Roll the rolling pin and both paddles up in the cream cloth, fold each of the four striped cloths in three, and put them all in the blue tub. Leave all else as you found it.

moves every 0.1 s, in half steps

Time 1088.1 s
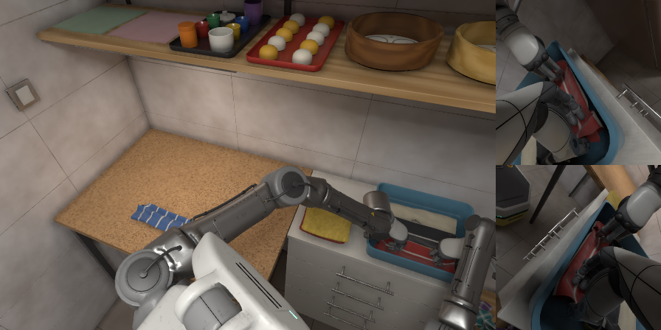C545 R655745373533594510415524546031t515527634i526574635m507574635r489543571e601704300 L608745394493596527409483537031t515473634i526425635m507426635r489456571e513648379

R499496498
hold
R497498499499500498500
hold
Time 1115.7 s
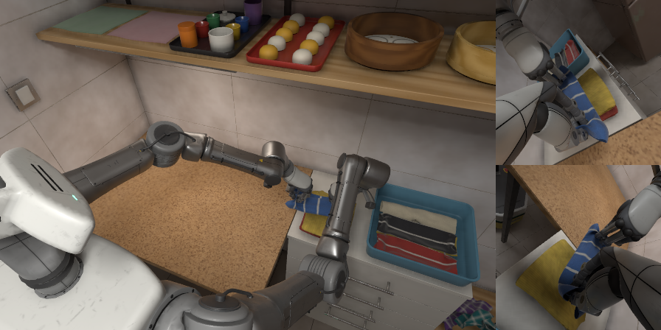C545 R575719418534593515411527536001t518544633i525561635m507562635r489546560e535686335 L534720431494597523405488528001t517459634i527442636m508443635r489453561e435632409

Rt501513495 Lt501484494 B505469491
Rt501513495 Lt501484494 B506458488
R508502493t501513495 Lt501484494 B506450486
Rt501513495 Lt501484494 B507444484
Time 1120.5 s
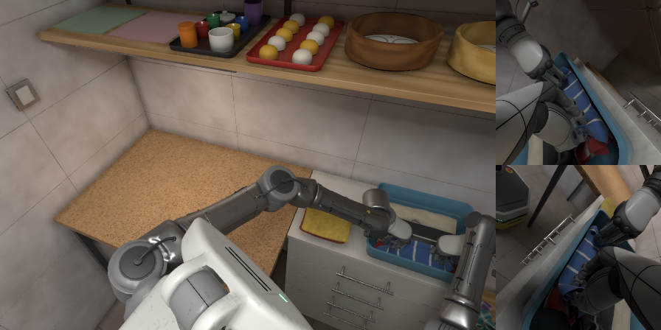C545 R651742373530595512414522545002t518544633i525561635m507562635r489546560e600701299 L611742392501597523409492540001t517459634i527441636m508443635r489453561e508653383

R497520499t501513495e504526507 L496520498t501484494e502534499
Rt501513495e504510507 Lt501484494e502518499
Rt501513495 Lt501484494
Rt501513495 Lt501484494
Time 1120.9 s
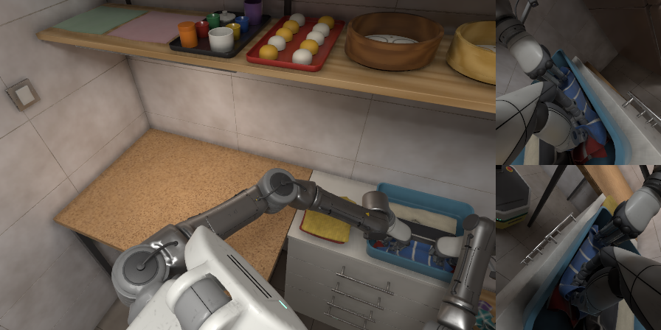C545 R651743374530595512414522545001t518544633i525561635m507562635r489546560e600705299 L611743392501597523409492540001t517459634i527441636m508443635r489453561e507656383

R498498497t501513495 Lt501484494
Rt501513495 Lt501484494
Rt501513495 Lt501484494
R497498499t501513495 L495498498t501484494
Rt501513495 Lt501484494
Rt500510496i499494498m500495497r500500501 L493498499t501487495i497508497m499506497r500501500
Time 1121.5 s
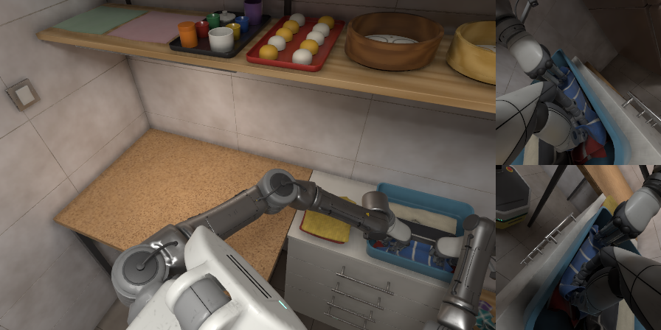C545 R651743373530595512414522545002t518544633i525561635m507562635r489546560e600705299 L611743392501597523409492540001t517459634i527441636m508443635r489453561e507656383

R501496497t499499499i500502500m500502499r500498504 L493496499501500502500t500498498i499498499m499496499r500502504
R502496496t497487501i500511501m500510501r500500507 L491496500t498510500i499487500m499486500r500503508
R502494496t497483501i500513500m500512501r500498509 L491494500502498503500t498515501i500484500m499483501r500500507
R501494497t497484501i500511500m500511501r500498507 L491494500502498503500t497515501i500486500m500486501r500501506
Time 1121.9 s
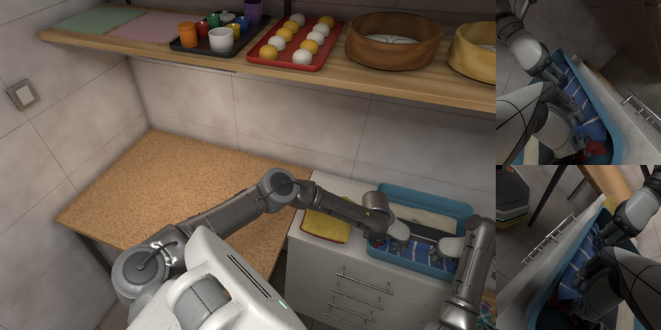C545 R652743373530595512414522545026t515531634i525572635m507572635r489544569e601704299 L610743392499597524409490539025t515470634i526428636m507428635r489455568e507656383

R502494496t499492500m500505500 L493494499502500503500t499508501i500494500m500494501r500501504
R502496496498500501500 L491496500502500503500t500502500
R502496496 L491496500502498503500
R502496496 L491494500502498503500
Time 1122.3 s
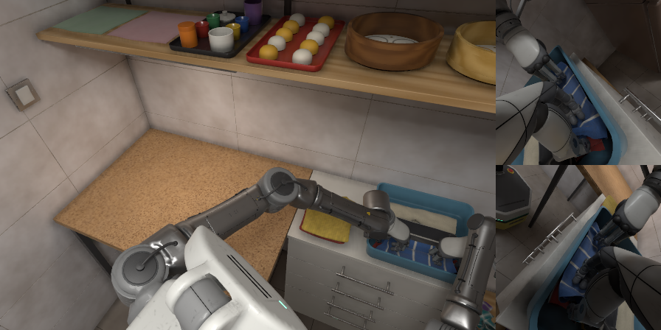C545 R653743373529595511413522545034t515526634i525576635m507575635r489543571e602703299 L609743393497597525409487539033t515474634i526425636m507425636r489457571e508655383

R502494496499500498500 L493494499
R501494497 L492494498502500503500
R501494497 L491496500
R501496497 L491496500
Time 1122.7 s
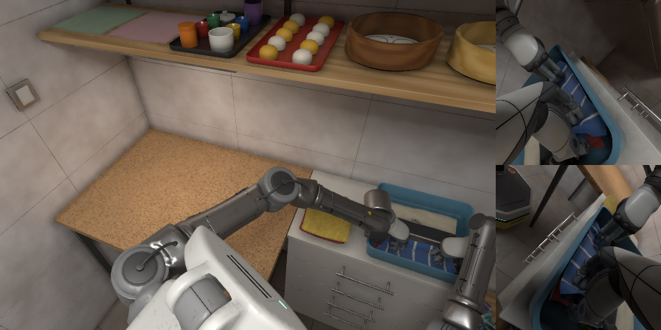C545 R654742372530595510414522545034t515526634i525576635m507575635r489543571e602703299 L608742393494596526409484538033t515474634i526425636m507425636r489457571e508654383

L493496499501498502500
hold
hold
L496498498
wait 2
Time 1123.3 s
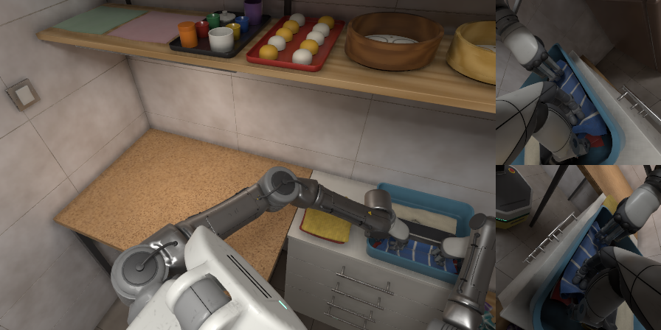C545 R654742372530595510414522545034t515526634i525576635m507575635r489543571e602702299 L608742393493596526409483537033t515474634i526425636m507425636r489457571e508654383

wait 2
R493496499 L492498498
hold
L493496499
hold
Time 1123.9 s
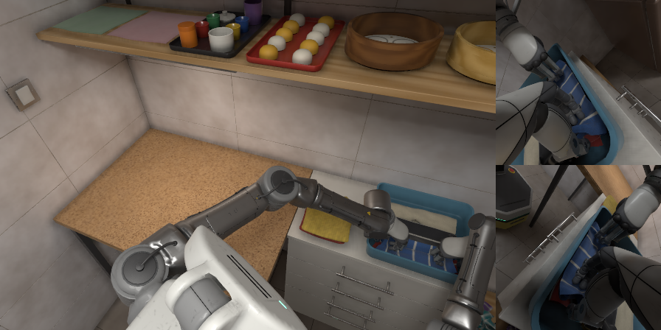C545 R654742372530595510414522545034t515526634i525576635m507575635r489543571e602703299 L607742393493596526409484538033t515474634i526425636m507425636r489457571e508654383

hold
hold
R497496499497502499500 L495498498503500501500
R499496498496502498500 L495498498504500502500
R502496499495502496500 L495496498506498506500
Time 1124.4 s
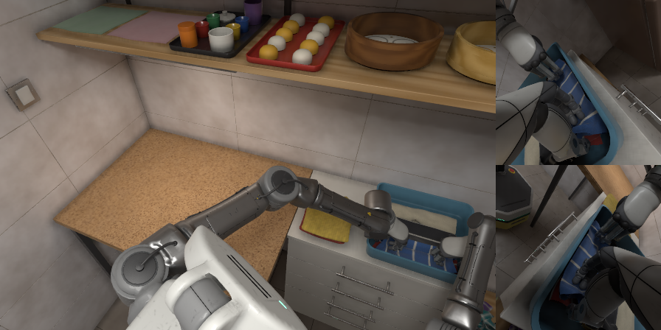C545 R654742372531595508414524546034t515526634i525576635m507575635r489543571e602702299 L607742394492596528409482537033t515474634i526425636m507425636r489457571e508653383

R503496498493502492500 L495496498507498508500
R505496497493502492500 L495496498509498511500
R505498497493502492500 L494496501509498511500
R505496497495502491500 L492494502507496512500
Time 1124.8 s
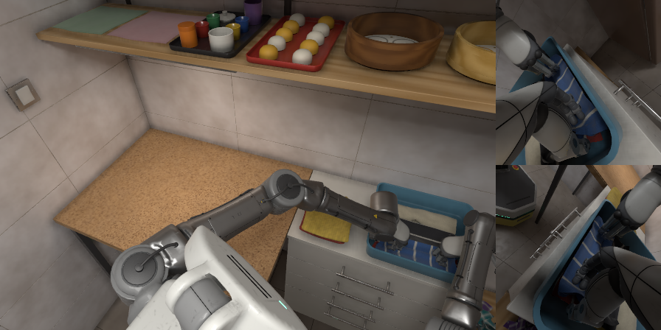C545 R656742371536593503416531546034t515526634i525576635m507576635r489543571e602701300 L606742394484593533410473534033t515474634i526424636m507425636r489457571e511653379

R505496497496502489500 L491496500506496510500
R504496495496502489500 L489494501506496510500
R504496495495502491500 L489494501508498509500
R504494495496502493500 L491496500508498509500
